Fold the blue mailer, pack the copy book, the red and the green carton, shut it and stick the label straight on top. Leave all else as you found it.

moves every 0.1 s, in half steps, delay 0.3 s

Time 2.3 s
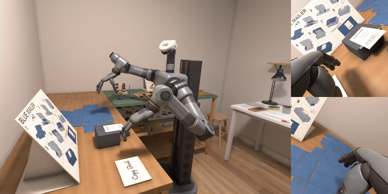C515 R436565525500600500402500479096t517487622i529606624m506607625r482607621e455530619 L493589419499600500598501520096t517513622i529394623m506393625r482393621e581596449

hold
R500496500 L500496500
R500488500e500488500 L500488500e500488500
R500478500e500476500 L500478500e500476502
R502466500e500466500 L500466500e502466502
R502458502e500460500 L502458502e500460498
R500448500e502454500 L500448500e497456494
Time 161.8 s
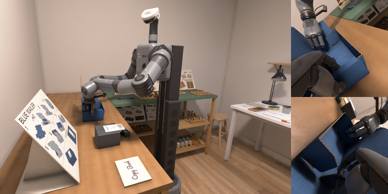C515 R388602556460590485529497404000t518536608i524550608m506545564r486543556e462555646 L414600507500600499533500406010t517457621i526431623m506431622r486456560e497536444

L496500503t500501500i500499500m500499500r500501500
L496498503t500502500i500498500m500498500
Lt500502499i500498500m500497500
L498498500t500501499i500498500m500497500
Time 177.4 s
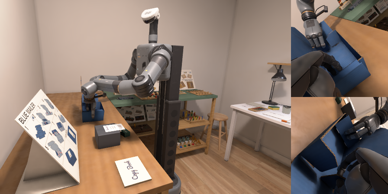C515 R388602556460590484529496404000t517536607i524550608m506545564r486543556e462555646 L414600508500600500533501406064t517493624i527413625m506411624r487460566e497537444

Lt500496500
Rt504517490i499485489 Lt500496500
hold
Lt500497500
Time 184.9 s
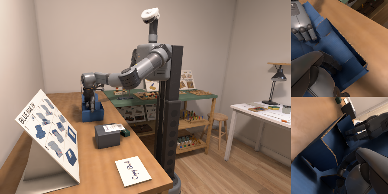C515 R388602556460590484529496404000t517536607i524550608m506545564r486543556e462555646 L413594510514591462530459414056t517482623i527411625m506408625r487459564e480530450

Lt499512501i500504500m500506500r500500505
Lt499514501i500502500m500505500
Lt499507501i500503500
L498502500t500501500i499509500m500508500
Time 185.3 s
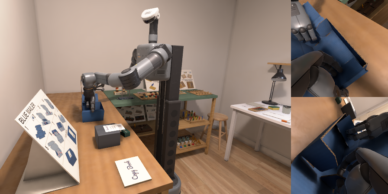C515 R388602556460590484529496404000t517537607i524550608m506545564r486543556e462555646 L413594510514591462530460414041t518475622i527418625m506416624r487459562e480530450

L498502502498500498500t500499500i499512500m500512500
L498502502496500499500t500501500i499512500m500512500
L498502502496500499500i499506500m500511500
L498500500496500499500i500505499m500506499
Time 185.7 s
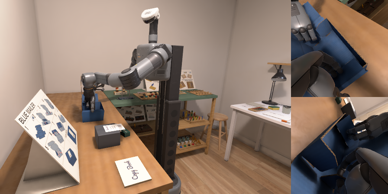C515 R388602556460590484529496404000t517537607i524550608m506545564r486543556e462555646 L413594510514592462530460414048t517485623i526421625m506419625r487459567e480530450

L498500500t500499500i500502499m500501499
L496500503496500499500t501488499i499506499m500506498r500500498
Lt502478497i499510498m500509497r500500497
L496500503t502473494i499514497m500513496r500500497
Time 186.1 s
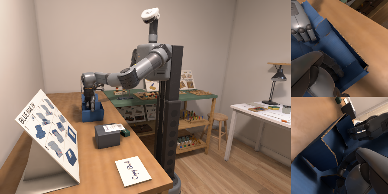C515 R388602556460590484529496404000t517537607i524550608m506545564r486543556e462555646 L413594511515590460530457415039t516485623i525431625m506429625r487459567e479530452

L499502504498500498500t502479494i499513496m500510496r500500497
L499502506496500499500t501487497i499510498m500507499r500500497
L497504507t501494499i500506499m500503501r500500497
L497504507t500499500i500502500m500499502r500500497
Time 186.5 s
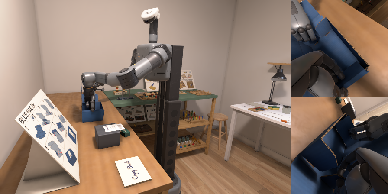C515 R388602556460590484529496404000t517537607i524550608m506545564r486543556e462555646 L413594511515589458530455416015t518470622i525439623m506438622r487459564e478529453

Lt500502500i500497501m500495502
Lr500499498
Lt500497500i500500501m500501501
Lt500498500i500501501m500502501
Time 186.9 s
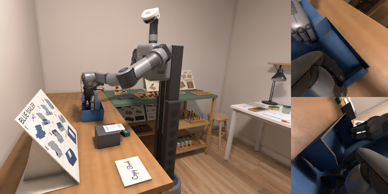C515 R388602556460590484529496404000t517537607i524550608m506545564r486543556e462555646 L413594511516588456530453417009t517470622i524445623m506443622r487459561e476529454

Lt500499501r500500501
Lr500500502
Lt500499500i500499500m500499500r500501503
Lt500499499
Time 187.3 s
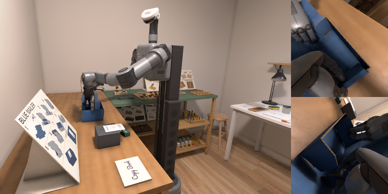C515 R388602556460590484529496404000t517537607i524550608m506545564r486543556e462555646 L412594512516588456530453417014t517472623i524443624m506441624r487458559e476529454

Lr500501502
Lt499500500r500500502
Lr500500502
Lt500497500r500500502
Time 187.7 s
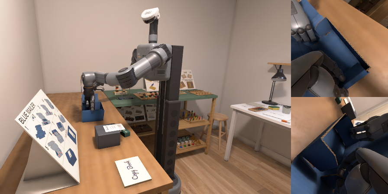C515 R388602556460590484529496404000t517537607i524550608m506545564r486543556e462555646 L412594512516588456530453417016t517474623i524443624m506441624r487459562e476529454

L498506500t501491499i500502500m500502500r500500501
L498510502r500500499
hold
L500510500t500492498m500502499
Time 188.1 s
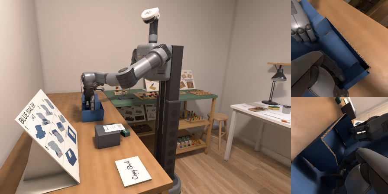C515 R388602556460590484529496404000t517537607i524550608m506545564r486543556e462555646 L413594512516588456530453417018t517476624i524442624m506440624r487459564e476529454

L500512500r500500499
hold
hold
hold
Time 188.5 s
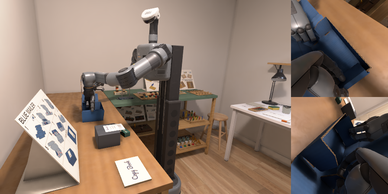C515 R388602556460590484529496404000t517537607i524550608m506545564r486543556e462555646 L412594512515588456530453417016t517475624i524443625m506441624r487459563e476529454

Lt501492499
L498512502m500501500
hold
hold
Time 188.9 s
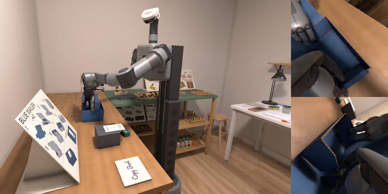C515 R388602556460590484529496404000t517537607i524550608m506545564r486543556e462555646 L412594512515588456530453417015t517474623i524443625m506442624r487459562e476530454

hold
L500510502
L500512502t501490498
Lt501488498i500501500r500500499
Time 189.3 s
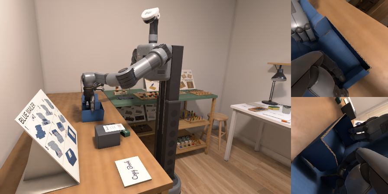C515 R388602556460590484529496404000t517537607i524550608m506545564r486543556e462555646 L412595512516588456530453417015t517475624i524444624m506443624r487459562e476530455

Lt501487497r500499498
Lt502485497m500501500
Lt502484496i500502499m500503499r500499498
Lt502484496
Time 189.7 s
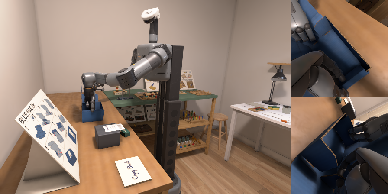C515 R388602556460590484529496404000t517537607i524550608m506545564r486543556e462555646 L412595512515588456530453417015t516476624i524444624m506443624r487459562e476530455

Lt502483496
Li500503499m500503498r500500499
Lt502483496r500500498
Lt502482495m500503498
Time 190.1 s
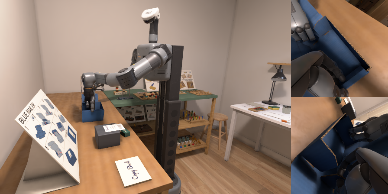C515 R388602556460590484529496404000t517537607i524550608m506545564r486543556e462555646 L412595512515588455530453417014t517475623i524445624m506444624r487458560e476530454

Lt503480495i500504499r500499498
hold
hold
Li500504498m500502500
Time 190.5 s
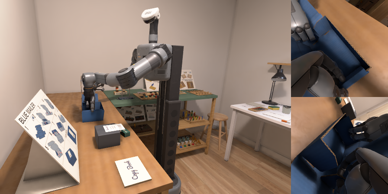C515 R388602556460590484529496404000t517537607i524550608m506545564r486543556e462555646 L412595512516588455530453417013t517474623i524445624m506445622r487458558e476530454

hold
hold
hold
L498502500500500500500t502482495i500502499
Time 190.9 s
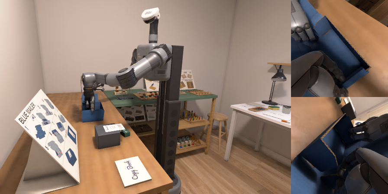C515 R388602556460590484529496404000t517537607i524550608m506545564r486543556e462555646 L412595512515588455530453417012t517474623i524446624m506445622r486457557e476530454

L498502502502500500500t501491498i500501500m500501500
L499506504506500501500t500502500i500501500m500501500
L501502504508500501500t500503500i500499500m500499500
L502498502508500501500t500502500i500498500m500498500
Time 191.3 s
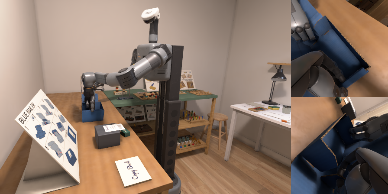C515 R388602556460590484529496404000t517537607i524550608m506545564r486543556e462555646 L412595511516588455530452417010t517472623i524446623m506445623r486457557e476530454

L502496498508500501500t500501500i500497500m500497500
L502494498508498503500t500502500i500496500m500496500
L501496496517498508500t500505500i501488501m500486501r500501504
R498506500 L504502489528500510500t501504500i501488501m500484501r500501505
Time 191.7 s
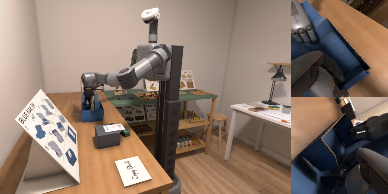C515 R388602556460590484529496404000t517537607i524550608m506545564r486543556e462555646 L413594512515590459530457415016t516477623i524445623m506444623r486457557e477530453

L506506485532500511500i501488501m500490501r500501505
L504510485532500511500t501500500i501491501m500497501r500501505
L501512490528500510500t500498500m500501501r500501504
L501514492524500509500t500496500i500498500r500501504
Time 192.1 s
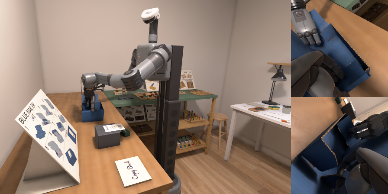C515 R388602556460591484529496404000t517537607i524550608m506545564r486543556e462555646 L413594511510596474533472410034t517482623i525434624m506430624r487458561e483531449

L501516492521500507500t500495500i500502500
L501516492519500505500i500503500m500501500
L499510494511500504500
hold
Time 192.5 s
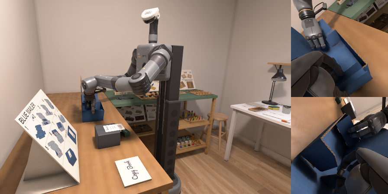C515 R388602556460590484529496404000t517537607i524550608m506545564r486543556e462555646 L414596510502600493534493406035t517480623i526427625m506429625r487460566e493535444

hold
L500504498t499498500i500501500
L500508498500500498500t499496500
L500510498t500496500
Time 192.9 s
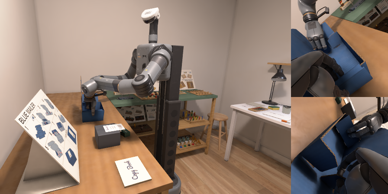C515 R388602556460590484529496404000t517537607i524550608m506545564r486543556e462555646 L414597509499600500534500406031t517477623i526429625m506430625r487460567e497536444

L500508498t500496500m500499500
L500506498t500496500m500499500
Lm500499500
Lt500497500
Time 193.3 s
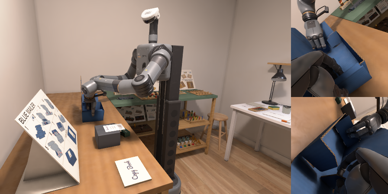C515 R388602556460590484529496404000t517537607i524550608m506545564r486543556e462555646 L414599509500600500534500406027t517473623i526429625m506430625r487460567e497537444

L498502500t500497500
Lt500496500
Lt501493498i500506499m500504499r500500499
Lt502485495i499511498m500508498r500500497
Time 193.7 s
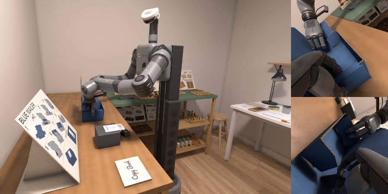C515 R388602556460590484529496404000t517537607i524550608m506545564r486543556e462555646 L414599509500600500534500406024t517470624i526429625m506429625r487460567e497537444

Lt503478491i499514496m500512496
Lt502480492m500509497r500500497
Lt501482493i499509497m500507498r500500497
Rt504518489i499486490 Lm500504499r500500497
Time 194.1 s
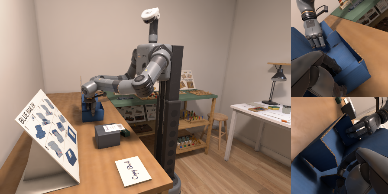C515 R388602556460590484529496404000t517537607i524550608m506545564r486543556e462555646 L414599509500600500534500406014t517465622i525434624m506434623r487460565e497537444

Lr500500497
Lt502483493i499508498m500505498r500500497
Li499509498m500506498
Lr500499497
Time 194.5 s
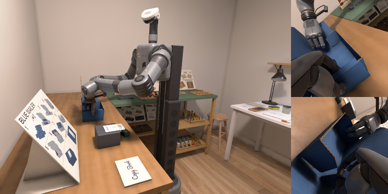C515 R388602556460590485529496404000t517536607i524550608m506545564r486543556e462555646 L414599509500600500534500406007t517461621i525438623m506438622r487459561e497537444

Lt501482493
hold
Li499509497m500506498r500499499
Lt502480492i499510497m500507497
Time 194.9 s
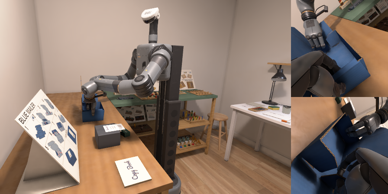C515 R388602556460590485529496404000t517537607i524550608m506545564r486543556e462555646 L414599509500600500534500406007t517462621i525438624m506438622r487459558e497537444

Lt502479491i499511496m500508497
Lt502478491i499512496m500509497
hold
hold
hold
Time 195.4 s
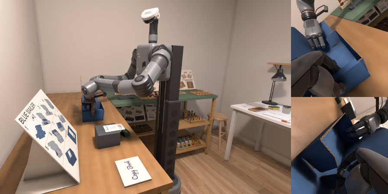C515 R388602556460590485529496404000t517537607i524550608m506545564r486543556e462555646 L414599509500600500534500406006t517461622i525439624m506439623r486458556e497537444

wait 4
L498502502t501481492i499509497m500507497
L498508502t501483493i500508497m500506497
L498514502t501484494i500508498
L498518502t500485495i500507498m500505498
L498524502t500486495i500506498
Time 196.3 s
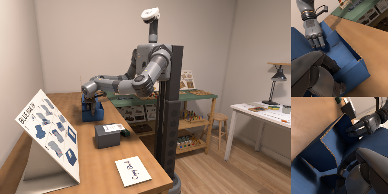C515 R388602556460590485529496404000t517537607i524550608m506545564r486543556e462555646 L414599509500600500534500406006t517462622i525439624m506439623r486458556e497537444

L498528500t500486495m500504499
L500528500t503485494m500503499
L500532500t503485495
L500534498
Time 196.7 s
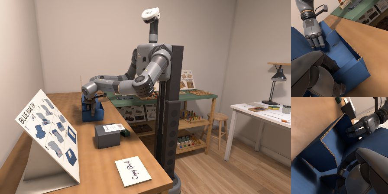C515 R388602556460590485529496404000t517537607i524550608m506545564r486543556e461555646 L414600509499600500534500406007t516463623i525440624m506440622r486457556e497537444

L500534498
L500536498m500502500r500500501
Lt502484495
L502536498
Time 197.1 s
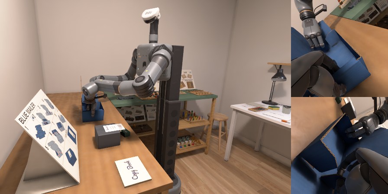C515 R388602556460590484529496404000t517537607i524550609m506545564r486543556e461555645 L414601509498600500534500406008t517464623i525440623m506440622r486457555e497538445

L502538498
hold
hold
hold
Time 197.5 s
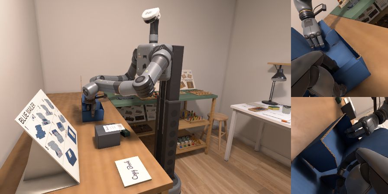C515 R388602556460590484529496404000t517537607i524550609m506545564r486543556e461555645 L414601509497600499533500406008t517465623i525441623m506441622r486457554e497538445

L502538498t502480493i500505499m500503499
Lt503475490i499508498m500505498
Lt503474489i499508497
Lm500505497
Lt503474489
hold
Lm500505498
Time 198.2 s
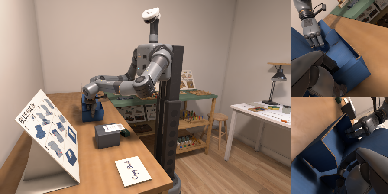C515 R388602556460590484529496404000t517537607i524550609m506545564r486543556e461555645 L414601509496600499533500406007t517465623i525442623m506442622r486457554e497538445

hold
L502540498
hold
L502538498
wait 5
L502534498
L502530498
L502526500t503475490m500504498
L502522500
L500516500
L500512500
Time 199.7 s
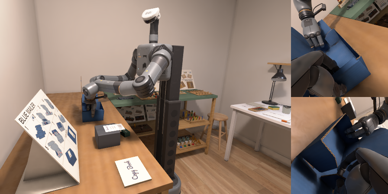C515 R388602556460590484529496404000t517537607i524550609m506545564r486543556e461555646 L414601509497600499533500406007t517465623i525442623m506442622r486457554e497538445

L500508500t503476491i499507498
L500504500
L500500500
L500498502
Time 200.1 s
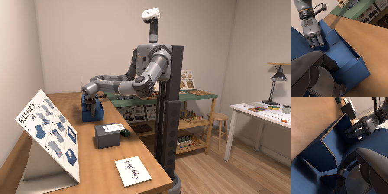C515 R388602556460590485529496404000t517537607i524550609m506545564r486543556e462555646 L414601509498600499534500406007t516465623i525441623m506441622r486457554e497538444

L500494502t503478491i499510496m500506497
L498490500
hold
R502508500
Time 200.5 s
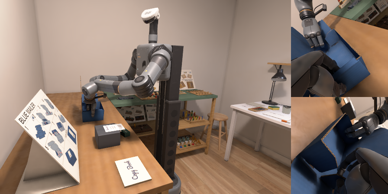C515 R388602556460590485529496404000t517537607i524550608m506545564r486543556e462555646 L414601509499600499534500406007t516464623i525440624m506440623r486457555e497538444

L500500500
hold
hold
hold
hold
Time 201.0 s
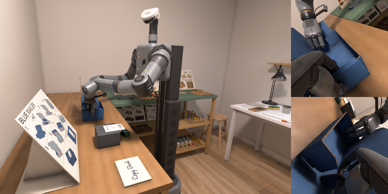C515 R388602556460590484529496404000t517537607i524550608m506545564r486543556e462555646 L414600509500600500534500406007t516464623i525440624m506440623r486457556e497537444

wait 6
L500498500
hold
L500498500
hold
hold
L500500498t503480492
L500504498t503482493i499509497m500505498
L500510500t503483493i499508497
L500514500t502484494m500504498
L500514500i499507497
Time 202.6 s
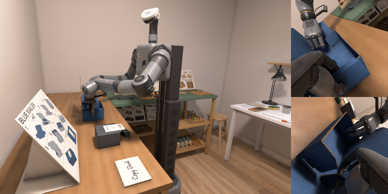C515 R388602556460590484529496404000t517536607i524550608m506545564r486543556e462555646 L414599509500600500534500406007t517464623i525440624m506440623r486457556e497537444

L500516500t502484495
L498522500i499506498m500503499
L498526498t502484494
L500530498i500504499m500502500
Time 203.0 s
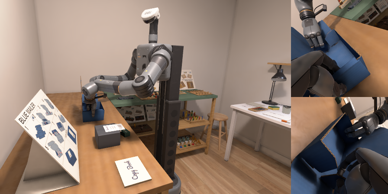C515 R388602556460590485529496404000t517537607i524550608m506545564r486543556e462555646 L414601509499600500534500406008t517464623i525440624m506440622r486457555e497538444

L500534498
L500536498
L499538496
Lm500501499
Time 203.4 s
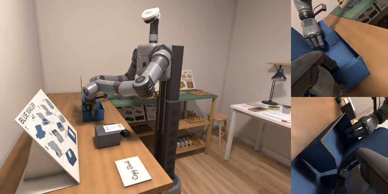C515 R388602556460590484529496404000t517537607i524550609m506545564r486543556e461555646 L414601509497600499534500406008t517465623i525441623m506441622r486457555e497538445

L501538496
hold
hold
Lt502476491i499507498m500504498
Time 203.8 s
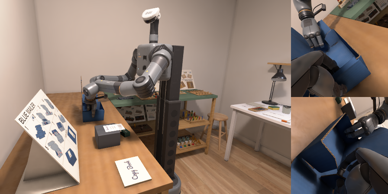C515 R388602556460590484529496404000t517537607i524550609m506545564r486543556e461555645 L414602509496600499533500406008t517466623i525441623m506441622r486457554e497538445

Lt503474489i499508497m500505497
Lm500505498
L499540496t503473489i499508497
hold
L501538496
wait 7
L499540496
hold
hold
L501534496t503474489
L501530496t503475490
L499526496i499507497
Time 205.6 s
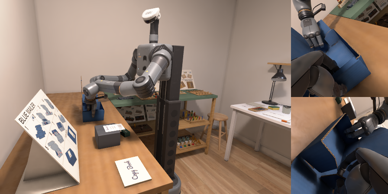C515 R388602556460590484529496404000t517537607i524550609m506545564r486543556e461555646 L414602509496600499533500406007t517466623i525442623m506442622r486457554e497538445

L499520496
L499516496
L499512496
L498506498
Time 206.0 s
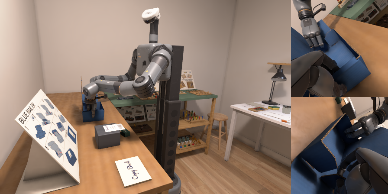C515 R388602556460590484529496404000t517537607i524550609m506545564r486543556e462555646 L414602509497600499533500406007t517465623i525441623m506442622r486457554e497538445

L498502498
L498498498t503477491
L498494498503498495500
L500490498
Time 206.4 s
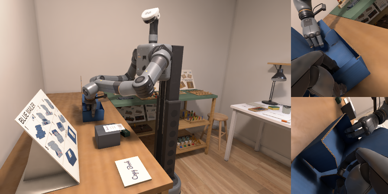C515 R388602556460590484529496404000t517537607i524550609m506545564r486543556e462555646 L414601509498600499533500406007t517465623i525441623m506441622r486457555e497538445

L500488498
hold
hold
hold
